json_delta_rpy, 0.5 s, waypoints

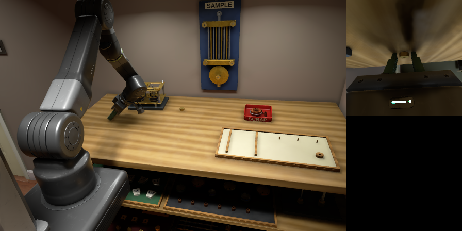R 601 164 17, 1 71 -71, -100 1 0, 34. Base. Camera -381 -472 592, 84 27 -47, 27 -96 -8

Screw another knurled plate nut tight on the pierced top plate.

{"arm": {"position": {"x": 0.2, "y": 0.8, "z": 7.4}, "rotation": {"roll": -7.3, "pitch": 0.0, "yaw": -0.1}}}
